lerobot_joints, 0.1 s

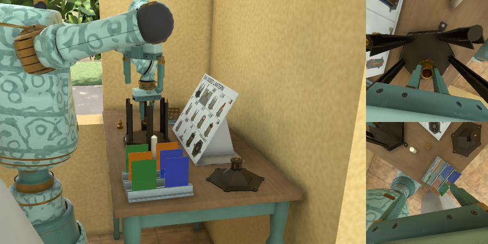R joints 114 35 -89 124 144 -112 80, 358 -113 1105, 0 0 -100, 71 -71 1, 110. L joints 98 44 -113 109 106 -81 9, 437 205 894, -1 1 -100, -99 -15 1, 29. Torso joints 339. Base. Camera 113 -1273 1336, 30 91 -29, 95 -30 2
{"right_j1.pos": 113.7, "right_j2.pos": 35.5, "right_j3.pos": -89.0, "right_j4.pos": 123.8, "right_j5.pos": 143.5, "right_j6.pos": -111.7, "right_j7.pos": 80.0, "right_grip.pos": 100, "left_j1.pos": 97.9, "left_j2.pos": 43.6, "left_j3.pos": -113.5, "left_j4.pos": 109.5, "left_j5.pos": 106.3, "left_j6.pos": -81.4, "left_j7.pos": 8.6, "left_grip.pos": 26, "t1.pos": 338.9, "forward.pos": 0.0, "left.pos": 0.0, "turn_left.pos": 0.0}

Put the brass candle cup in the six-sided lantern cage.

{"right_j1.pos": 113.7, "right_j2.pos": 35.5, "right_j3.pos": -89.0, "right_j4.pos": 123.8, "right_j5.pos": 143.5, "right_j6.pos": -111.7, "right_j7.pos": 80.0, "right_grip.pos": 100, "left_j1.pos": 94.5, "left_j2.pos": 43.6, "left_j3.pos": -113.5, "left_j4.pos": 107.8, "left_j5.pos": 102.7, "left_j6.pos": -78.7, "left_j7.pos": 7.4, "left_grip.pos": 0, "t1.pos": 338.9, "forward.pos": 0.0, "left.pos": 0.0, "turn_left.pos": 0.0}
